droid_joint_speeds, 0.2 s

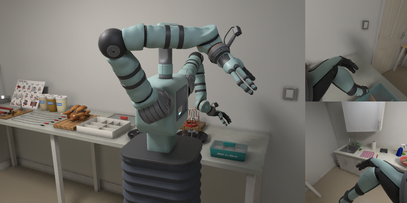R joints 27 146 3 124 -104 84 -57, 361 -364 1489, 74 10 -67, 3 -99 -12, 81, tips 13 -10 103, 18 89 104, 3 90 105. L joints 5 116 -81 132 -19 -66 -126, 222 529 1066, 68 -19 -71, -24 -97 3, 50, tips 13 -8 104, 18 -71 105, 3 -71 105. Torso joints 434. Base. Camera 371 -1159 1633, -35 90 -25, 94 35 -2

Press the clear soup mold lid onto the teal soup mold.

[0.01, 0.00, -0.01, 0.00, 0.00, 0.00, 0.00, 0.00, 0.000, 0.000, 0.000, 0.000, 0.000, 0.000, 0.000, 0.000, 0.000, -0.01, 0.11, 0.00, -0.01, -0.09, 0.10, 0.08, 0.38, 0.000, 0.000, 0.000, 0.000, 0.000, 0.000, 0.000, 0.000, 0.000, 0.000, 0.000, 0.000, 0.00]
